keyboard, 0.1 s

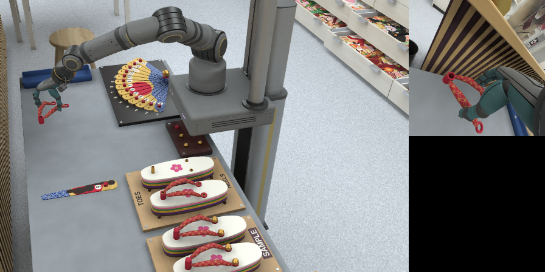R -470 856 1287, -1 100 0, -97 -1 24, 59, tips 14 3 104, 17 74 105, 4 76 105. Base. Camera 984, 3 60 80, 100 -5 0

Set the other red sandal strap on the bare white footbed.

> w1 e4 x15
